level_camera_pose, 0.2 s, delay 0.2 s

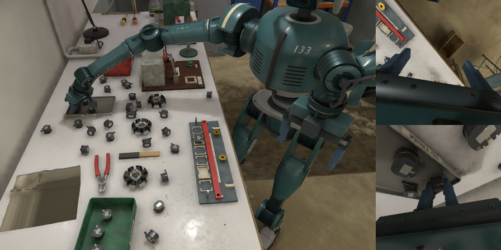R -495 742 942, -46 87 19, -46 -5 -89, 21. L 271 468 431, 0 100 0, 71 0 -71, 110. Base. Camera 1568, 0 67 74, 100 1 0
R376685485454587519454495411021 L568617358500600500571500429110 B500500500

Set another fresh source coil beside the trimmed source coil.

R378676484455587520451494413000
